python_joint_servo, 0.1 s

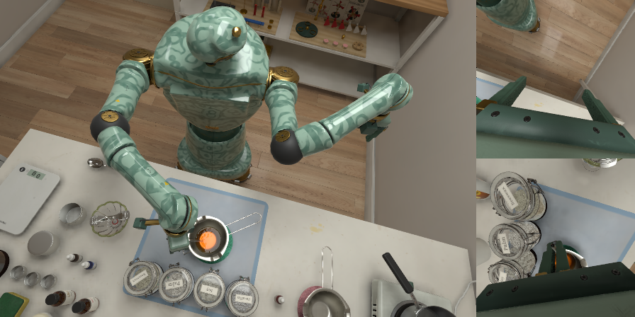R joints 127 2 -102 56 -119 112 84, 678 -45 141, 15 -15 -98, -92 -37 -9, 5. L joints 125 -5 59 120 5 141 1, 318 472 240, 0 0 -100, 0 100 0, 110. Torso joints 124. Base. Camera 781 82 913, -45 4 -89, -8 99 9
right.servo_j([2.225, 0.035, -1.780, 0.977, -2.069, 1.951, 1.469])
right.gripper.move(0.005)
left.servo_j([2.176, -0.093, 1.022, 2.097, 0.093, 2.460, 0.022])
left.gripper.move(0.110)
torso.move(0.124)
base.move(0.000, 0.000, 0.000)

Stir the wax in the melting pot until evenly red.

right.servo_j([2.200, -0.129, -1.807, 0.685, -2.057, 1.957, 1.339])
right.gripper.move(0.000)
